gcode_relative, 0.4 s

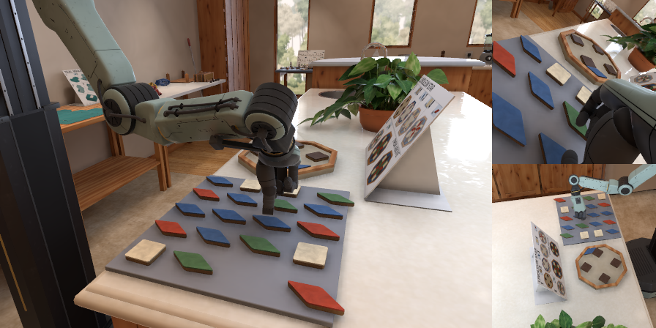R 616 -104 963, 1 1 -100, 4 100 1, 25, tips 22 25 129, 22 87 130, 8 52 89, -13 49 79. Base. Camera 692 -722 1297, -20 91 -36, 98 20 -3

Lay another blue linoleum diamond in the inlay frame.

G91 G1 X-2.2 Y-18.5 Z-4.8 A0.1 B0.3 C0.5 S25.5
